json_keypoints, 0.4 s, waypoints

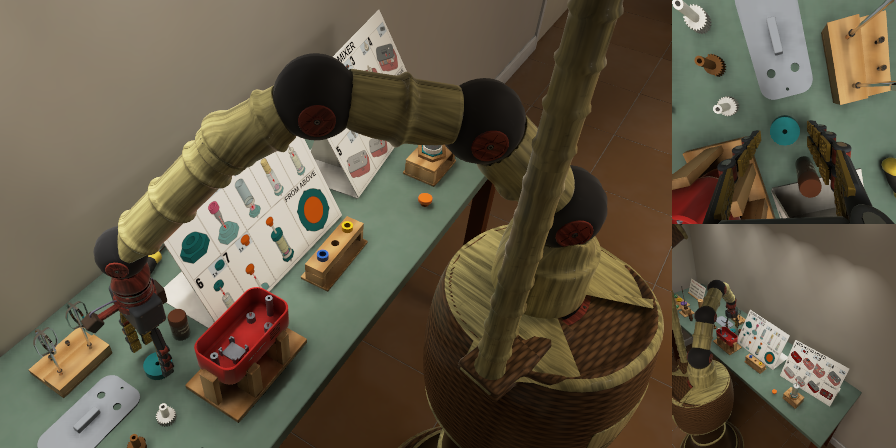R 441 558 913, 0 1 -100, 100 8 0, 74. Base. Camera -315 750 1960, 54 -45 -71, -63 -77 1
{"arm": {"points": [441.0, 557.5, 1032.5, 394.5, 554.3, 912.3, 488.2, 562.2, 912.7]}, "base": [0.0, 0.0, 0.000]}

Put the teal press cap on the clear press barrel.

{"arm": {"points": [442.2, 555.1, 1002.9, 395.7, 552.0, 882.7, 489.4, 559.7, 883.0]}, "base": [0.1, 0.1, 0.000]}
